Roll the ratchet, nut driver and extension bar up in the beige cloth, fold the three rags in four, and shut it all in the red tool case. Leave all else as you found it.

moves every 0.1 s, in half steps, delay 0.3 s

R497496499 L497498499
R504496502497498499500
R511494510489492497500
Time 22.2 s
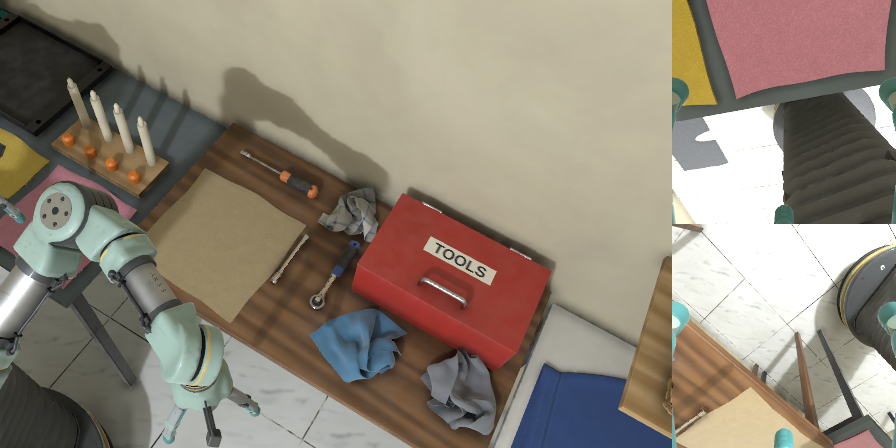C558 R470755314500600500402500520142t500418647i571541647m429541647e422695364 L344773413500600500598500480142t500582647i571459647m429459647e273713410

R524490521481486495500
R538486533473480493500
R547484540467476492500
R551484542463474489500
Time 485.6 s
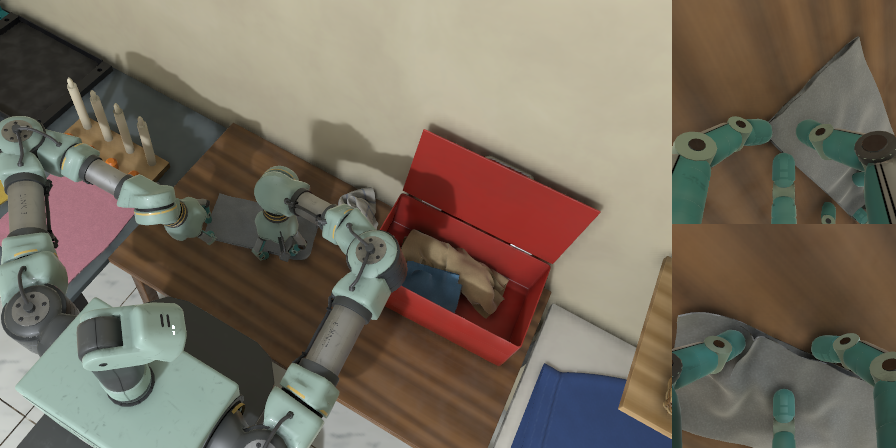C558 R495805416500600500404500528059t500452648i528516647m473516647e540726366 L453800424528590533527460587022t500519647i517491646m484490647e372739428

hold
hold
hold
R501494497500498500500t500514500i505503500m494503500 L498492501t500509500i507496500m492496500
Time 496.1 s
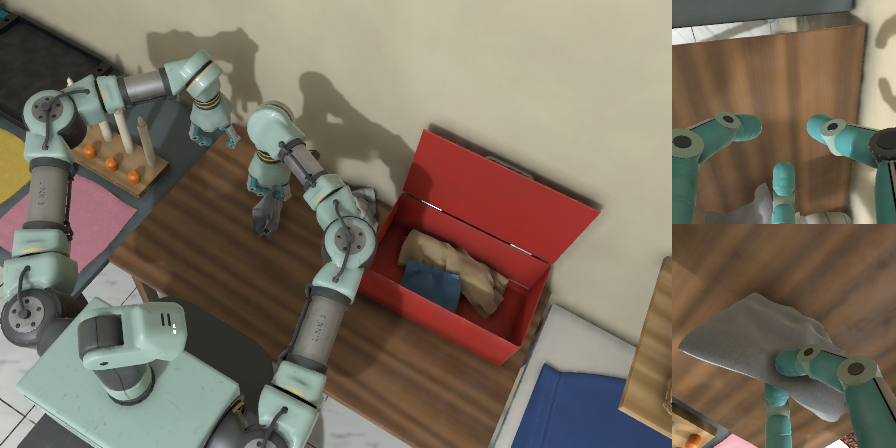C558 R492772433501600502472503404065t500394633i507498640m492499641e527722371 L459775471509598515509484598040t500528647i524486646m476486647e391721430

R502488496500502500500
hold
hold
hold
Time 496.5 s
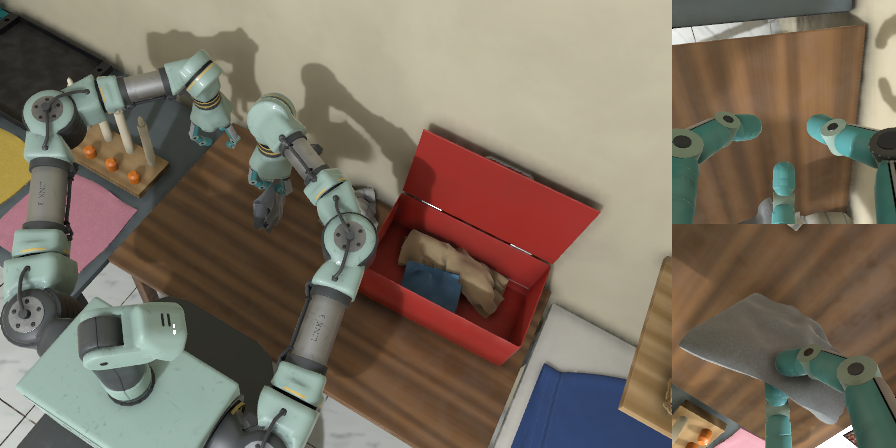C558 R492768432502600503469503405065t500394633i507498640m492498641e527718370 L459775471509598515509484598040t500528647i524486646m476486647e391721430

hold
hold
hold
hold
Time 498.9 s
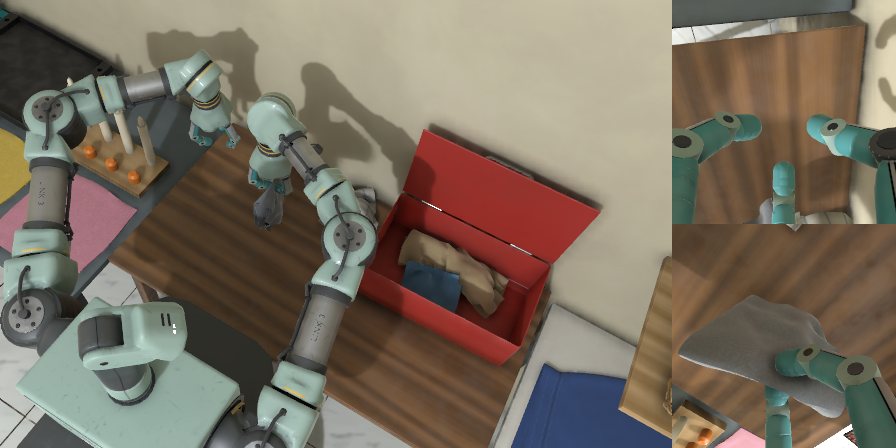C558 R492768432502600503469503405065t500394633i507498640m492499641e527718370 L459775471509598515509484598040t500528647i524486646m476486647e391721430

hold
hold
hold
hold
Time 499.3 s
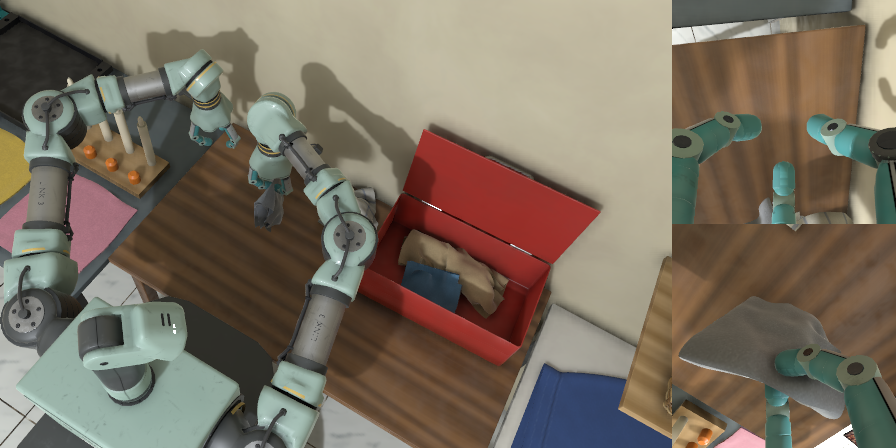C558 R492768432502600503469503405065t500394633i507498640m492499641e527718370 L459775471509598515509484598040t500528647i524486646m476486647e391721430

hold
hold
hold
hold
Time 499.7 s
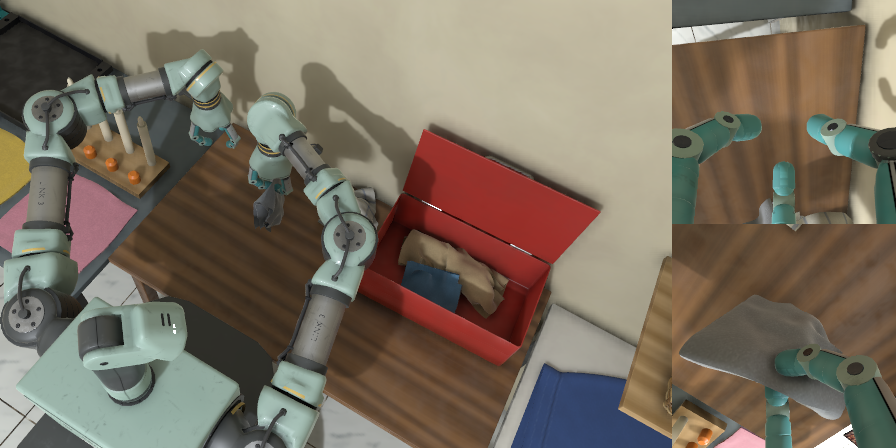C558 R492768432502600503469503405065t500394633i507498640m492499641e527718370 L459775471509598515509484598040t500528647i524486646m476486647e391721430

hold
hold
hold
hold
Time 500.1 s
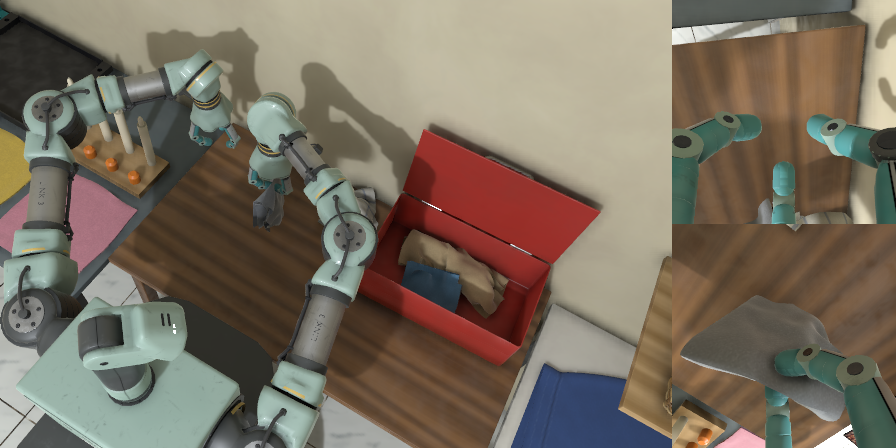C558 R492768432502600503469503405065t500394633i507497640m492499641e527718370 L459775471509598515509484598040t500528647i524486646m476486647e391721430

hold
hold
hold
hold
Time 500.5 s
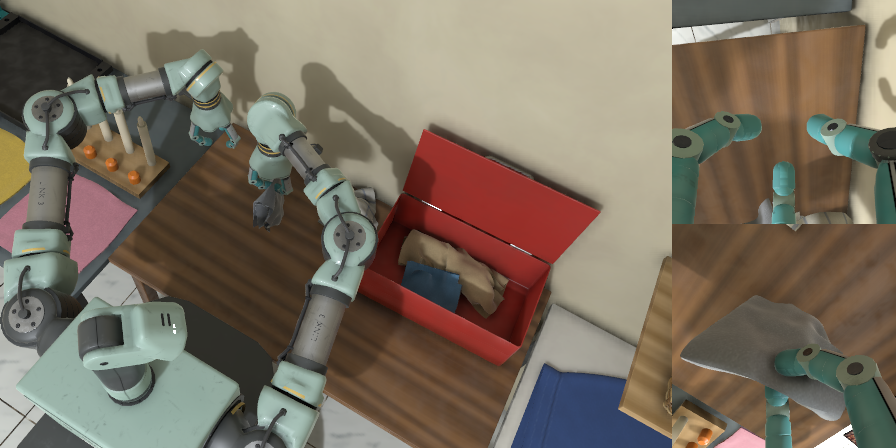C558 R492768432502600503469503405065t500394633i507497640m492499641e527718370 L459775471509598515509484598040t500528647i524486646m476486647e391721430

hold
hold
hold
hold
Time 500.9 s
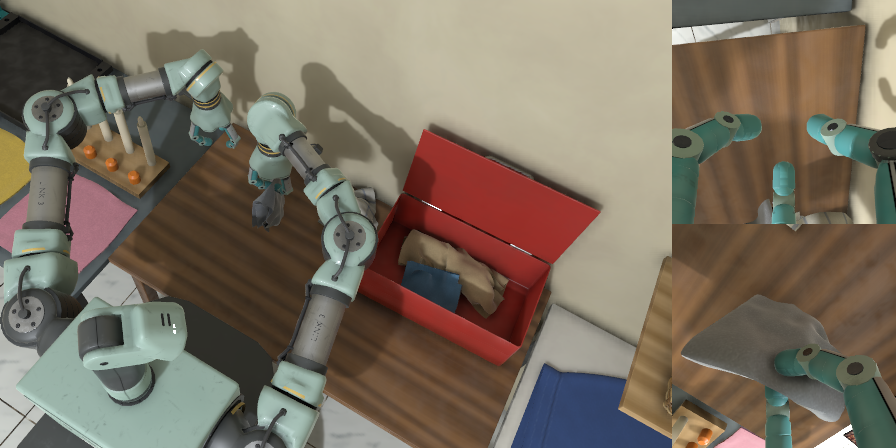C558 R492768432502600503469503405065t500394633i507497640m492499641e527718370 L459775471509598515509484598040t500528647i524486646m476486647e391721430

hold
hold
hold
hold
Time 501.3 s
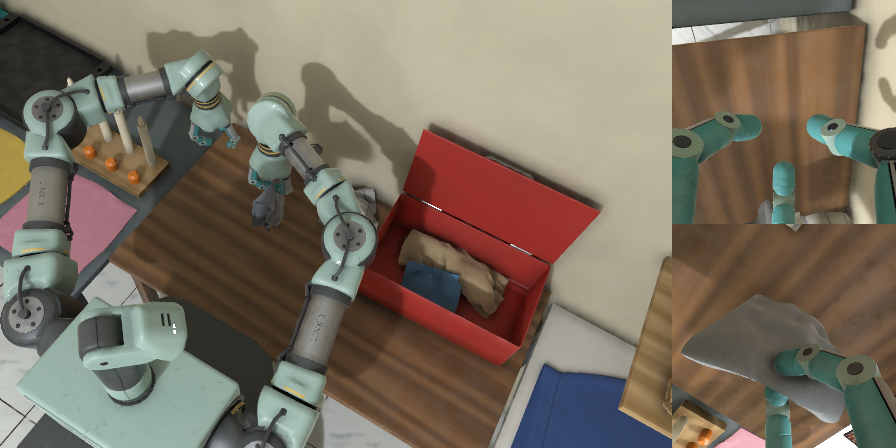C558 R492768432502600503469503405065t500394633i507497640m492499641e527718370 L459775471509598515509484598040t500528647i524486646m476486647e391721430

hold
hold
hold
hold
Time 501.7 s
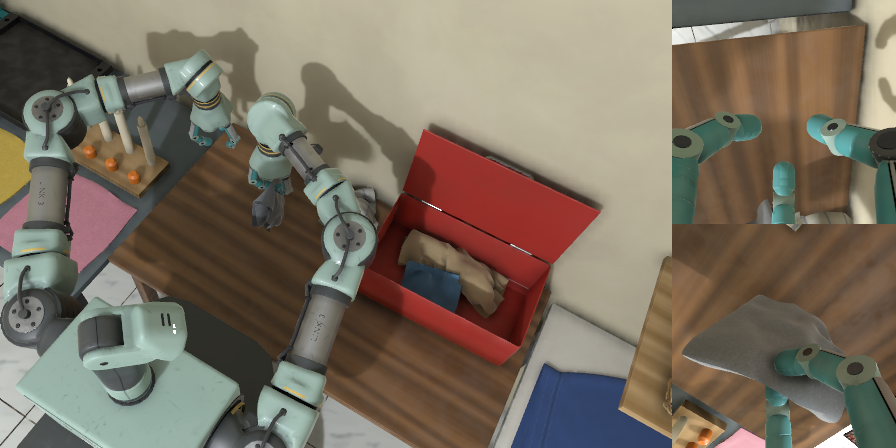C558 R492768432502600503469503405065t500394633i507497640m492499641e527718370 L459775471509598515509484598040t500528647i524486646m476486647e391721430

hold
hold
Rm514498492
hold
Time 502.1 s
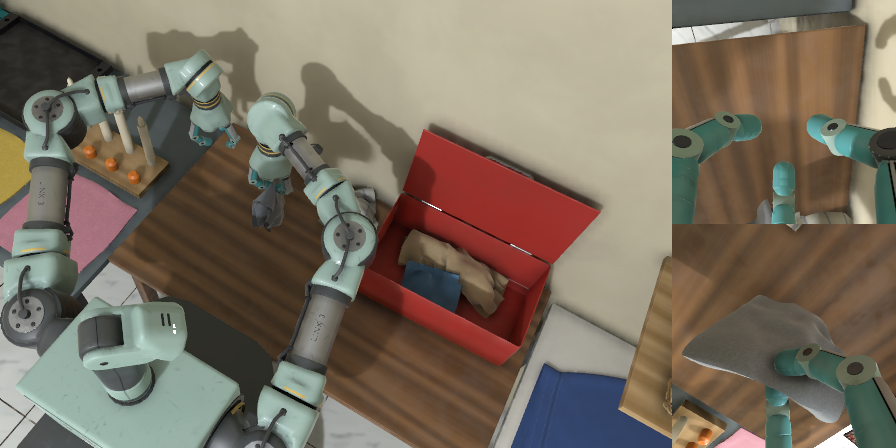C558 R492768432502600503469503405065t500394633i507497640m492499641e527718370 L459775471509598515509484598040t500528647i524486646m476486647e391721430

hold
hold
hold
hold
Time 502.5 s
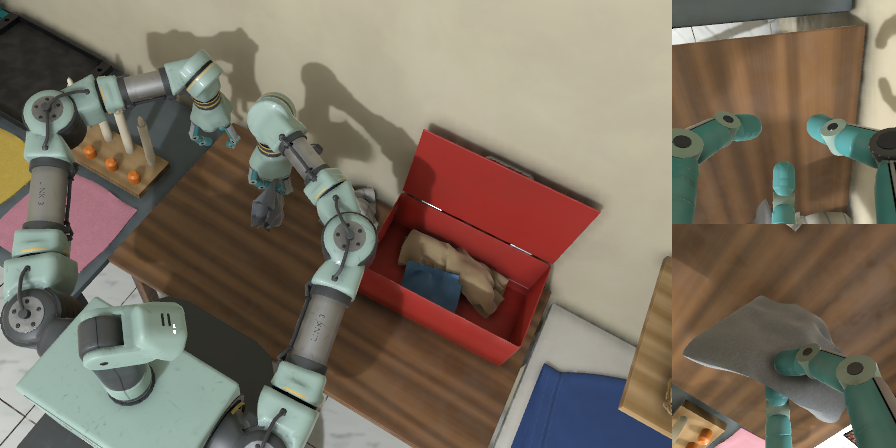C558 R492768432502600503469503405065t500394633i507497640m492499641e527718370 L459775471509598515509484598040t500528647i524486646m476486647e391721430

hold
hold
hold
hold
hold
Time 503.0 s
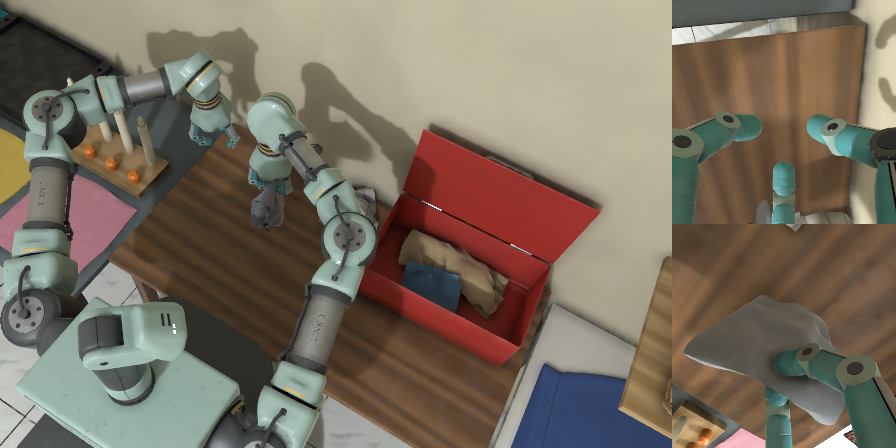C558 R492768432502600503469503405065t500394633i507497640m492499641e527718370 L459775471509598515509484598040t500528647i524486646m476486647e391721430

hold
hold
hold
hold
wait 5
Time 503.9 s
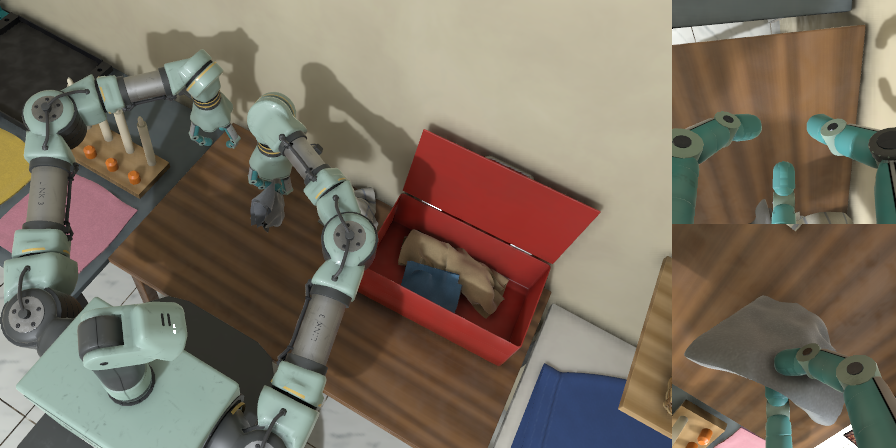C558 R492768432502600503469503405065t500394633i507497640m492499641e527718370 L459775471509598515509484598040t500528647i524486646m476486647e391721430

hold
hold
hold
hold
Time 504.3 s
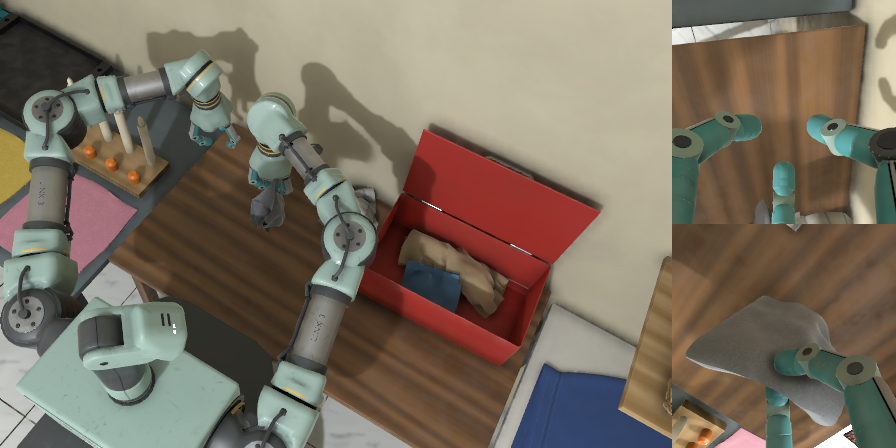C558 R492768432502600503469503405065t500394633i507497640m492499641e527718370 L459775471509598515509484598040t500528647i524486646m476486647e391721430

hold
hold
hold
hold
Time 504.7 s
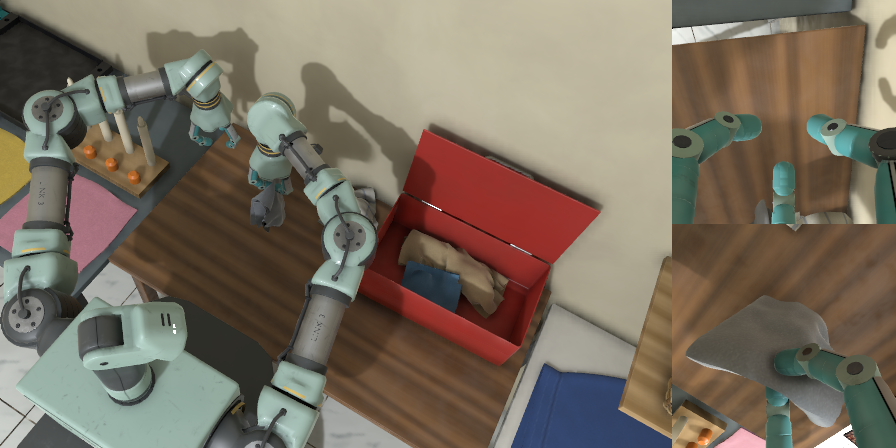C558 R492768432502600503469503405065t500394633i507497640m492499641e527718370 L459775471509598515509484598040t500528647i524486646m476486647e391721430

hold
hold
hold
hold
hold
